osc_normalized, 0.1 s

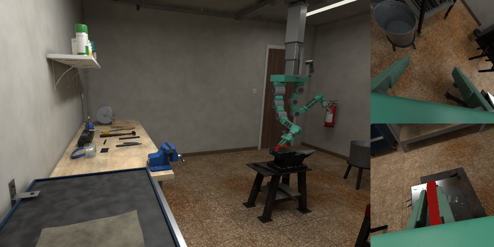R 343 -707 745, -26 -71 -65, -95 32 4, 21. L 325 484 991, 62 5 -78, 29 -94 17, 104. Base. Camera 1468 -2706 1372, -79 58 -19, 59 81 1

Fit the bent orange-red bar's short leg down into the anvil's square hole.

[-0.001, 0.002, -0.034, -0.030, 0.006, 0.000, 1.00, 0.000, 0.000, 0.000, 0.000, 0.000, 0.000, -1.00, 0.000, 0.000, 0.000]
